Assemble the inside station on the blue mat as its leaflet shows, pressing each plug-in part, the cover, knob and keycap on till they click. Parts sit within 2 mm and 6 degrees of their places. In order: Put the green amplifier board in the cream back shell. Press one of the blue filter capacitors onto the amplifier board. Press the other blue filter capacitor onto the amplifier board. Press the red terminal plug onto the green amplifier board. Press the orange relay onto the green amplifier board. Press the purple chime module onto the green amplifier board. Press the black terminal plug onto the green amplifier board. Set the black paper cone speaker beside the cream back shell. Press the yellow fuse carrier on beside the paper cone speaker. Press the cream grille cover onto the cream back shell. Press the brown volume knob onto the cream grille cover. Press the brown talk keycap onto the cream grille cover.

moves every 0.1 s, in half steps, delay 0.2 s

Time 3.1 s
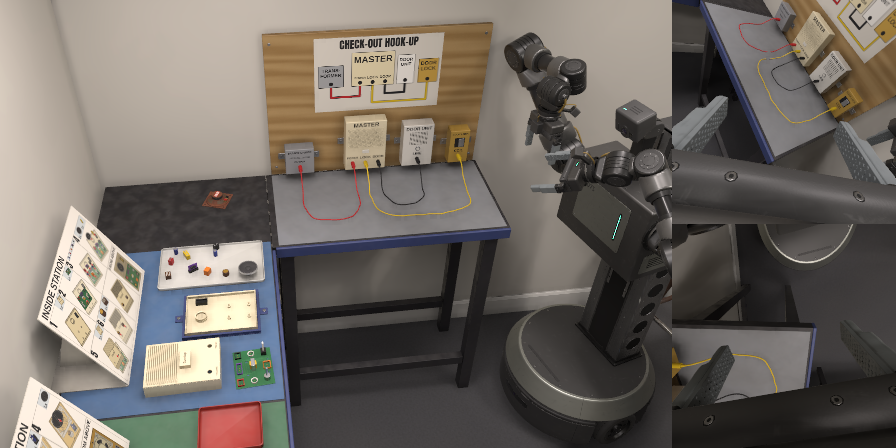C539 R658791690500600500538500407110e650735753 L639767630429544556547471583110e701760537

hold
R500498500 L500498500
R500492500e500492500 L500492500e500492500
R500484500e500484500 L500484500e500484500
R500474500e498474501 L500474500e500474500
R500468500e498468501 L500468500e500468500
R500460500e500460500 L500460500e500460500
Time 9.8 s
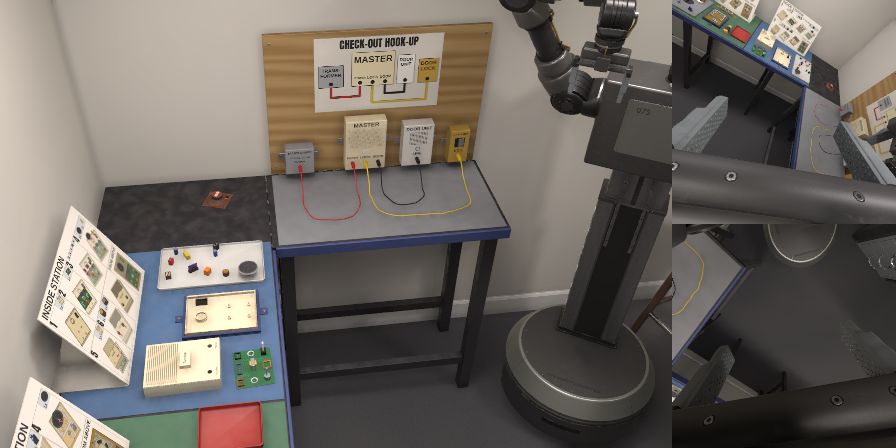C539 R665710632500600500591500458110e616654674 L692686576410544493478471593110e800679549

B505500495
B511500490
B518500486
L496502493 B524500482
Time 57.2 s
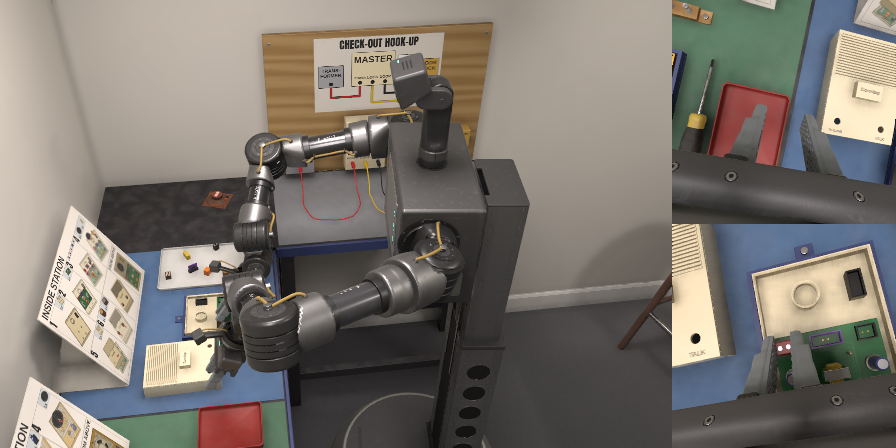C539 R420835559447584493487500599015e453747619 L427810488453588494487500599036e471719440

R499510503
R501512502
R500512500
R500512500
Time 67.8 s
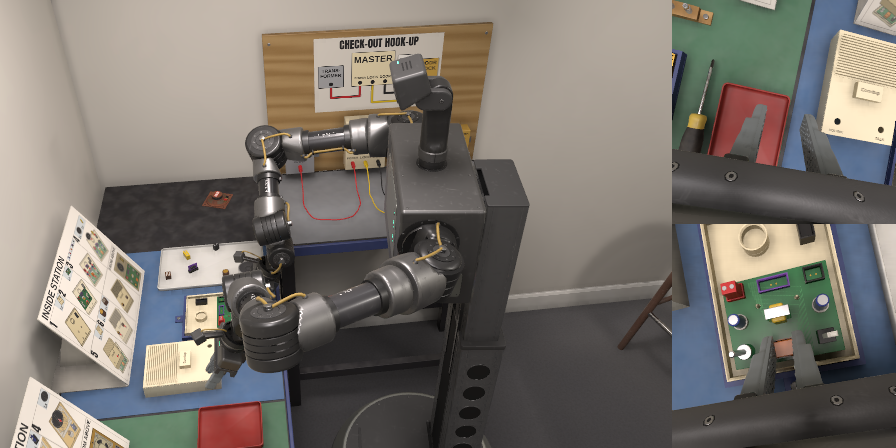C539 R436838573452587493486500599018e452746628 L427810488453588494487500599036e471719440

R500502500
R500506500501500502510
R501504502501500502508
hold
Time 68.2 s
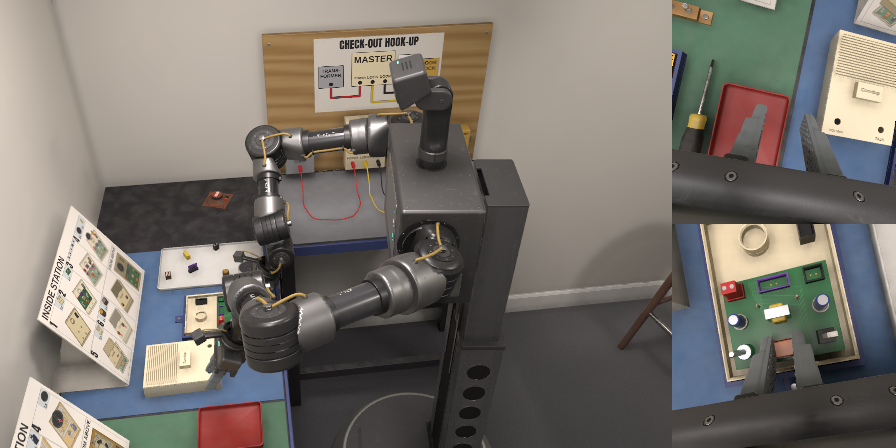C539 R435839573451587493486500599018e453747628 L427810488453588494487500599036e471719440

hold
R500494500
R500454500
R497418502500502500500
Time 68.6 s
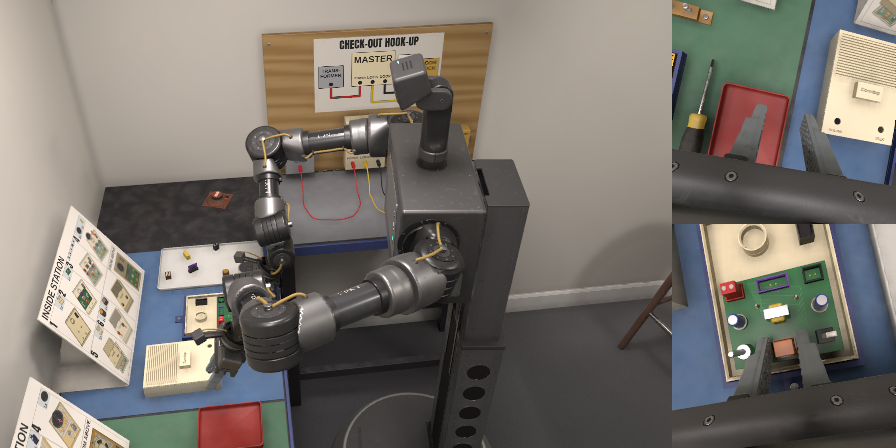C539 R436839573451587494486500599026e453747628 L427810488453588494487500599036e471719440

R480430517500516500500e494430494
R463468536500530500518e497442490
R451496546500540500500e499468491
R447500548501540502500
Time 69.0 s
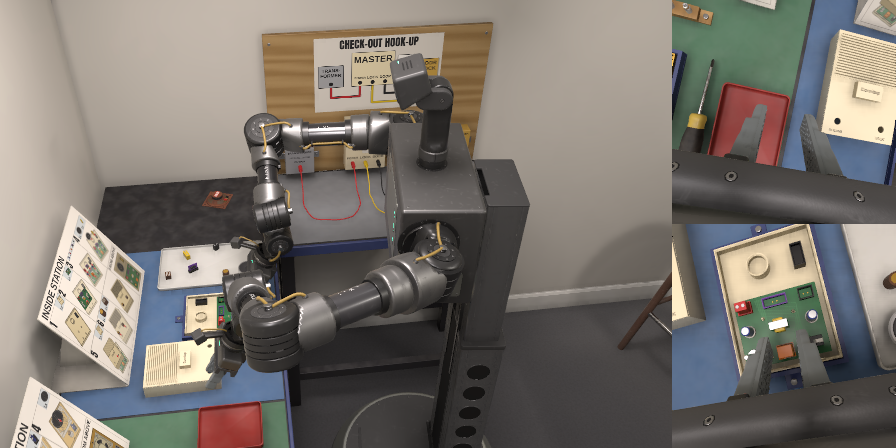C539 R432827576450587498496500600028e451735627 L427810488453588494487500599036e471719440

R447500548501540502500
R450502549501540502500
R452500548501540502500e500486488 Le502500499
R451500546501540502500e499484482
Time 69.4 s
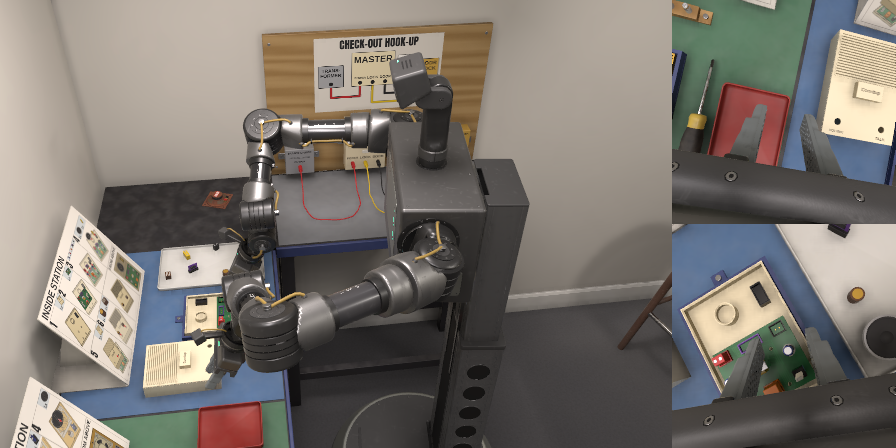C539 R422827585451586511521500598044e451733627 L427810488453588494487500599036e471719440

R450496544501540502500e498492485
R451498546500540500500e499504494
R452500548500540500500
R452500548501540502500
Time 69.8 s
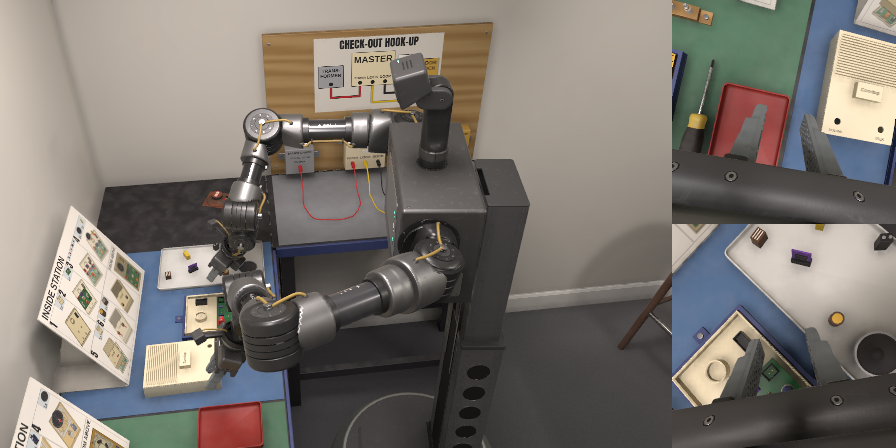C539 R411827595456586526550500586044e451732625 L427810488453588494487500599036e471719440

R452500548501540502500
R453504547501540502500
R452516548501536502500
R454530548501528502500
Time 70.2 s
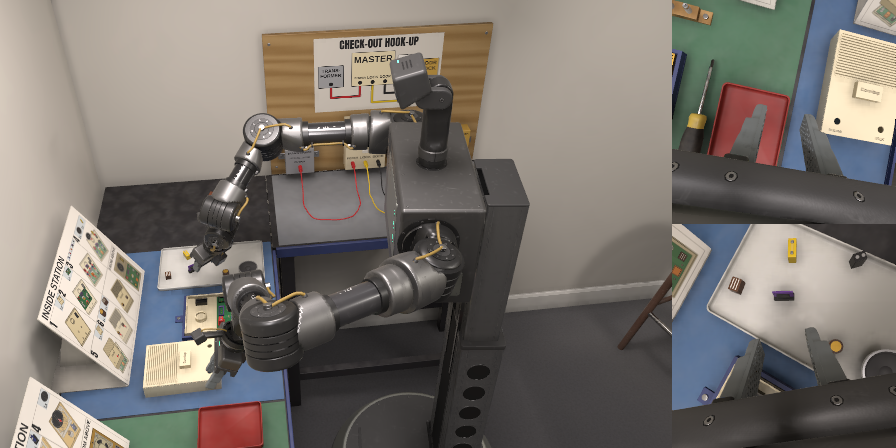C539 R403827604464586536570500571044e451734623 L427810488453588494487500599036e471719440

R471526534501516502500
R488512514
R498500501
hold
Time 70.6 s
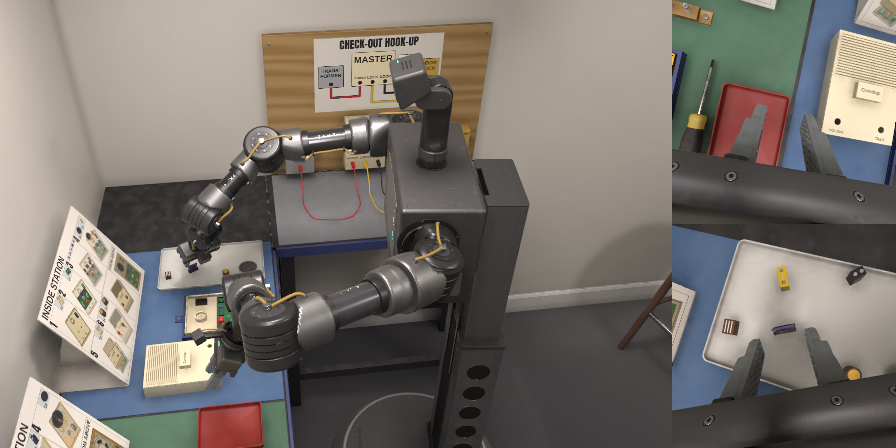C539 R395832612470585542581500558044e452741619 L426810488453588494487500599036e471719440

hold
hold
R492522510500502500500
R486542520
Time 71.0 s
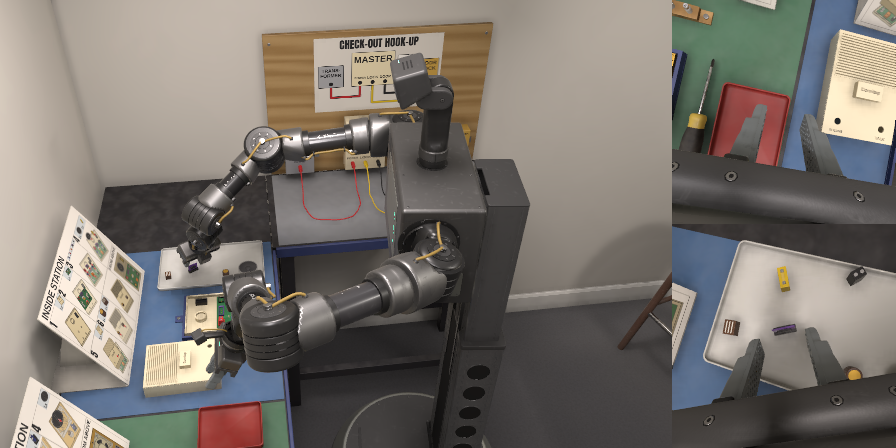C539 R395832611470585542581500558044e452741619 L427810488453588494487500599036e471719440

R486548523
R487534517
R493524511
R495514508
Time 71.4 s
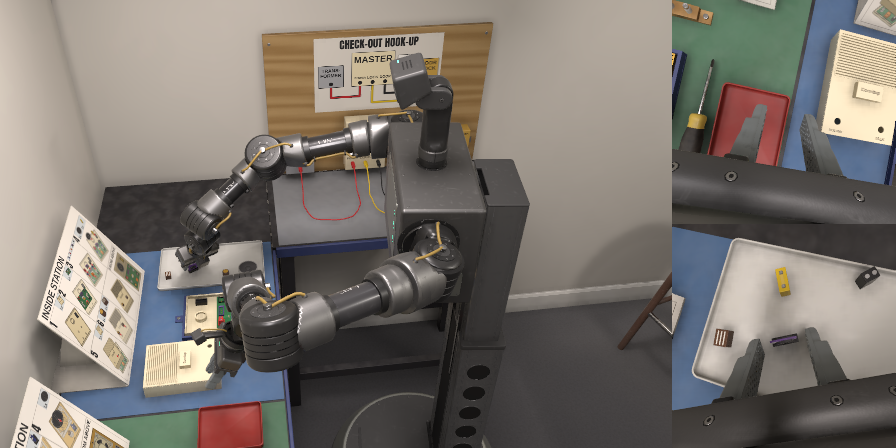C539 R392840615470585543582500558044e453748617 L427810488453588494487500599036e471719440

hold
hold
hold
R500500500500500500460
R500500500500500500460
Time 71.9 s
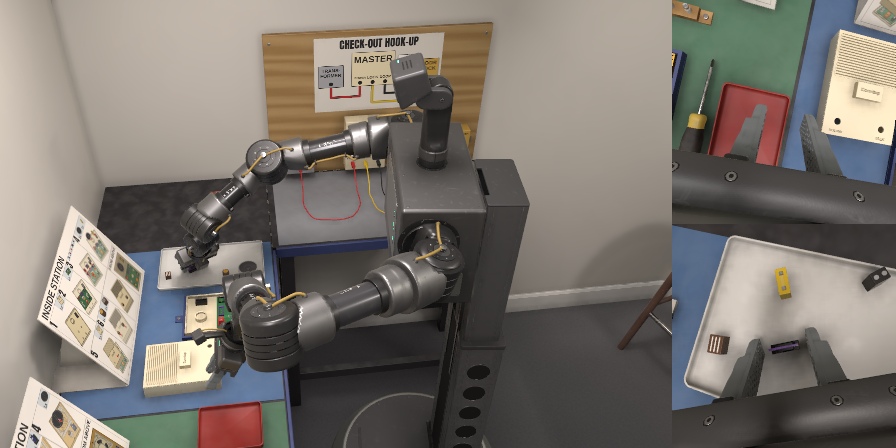C539 R392841616470585543582500558044e453749617 L427810488453588494487500599036e471719440

R500500500500500500460
hold
R500500500500500500472
hold
R501480502
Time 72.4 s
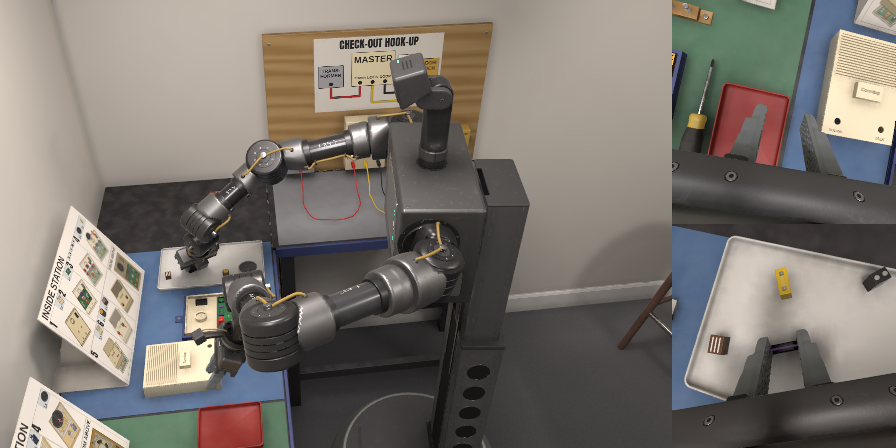C539 R392841616470585543582500558027e453750617 L427810488453588494487500599036e471719440

R501444502
R505420492500494500500
R513420476500484500500
R523442461500474500500e495438526
R528470450500466500500e496454521
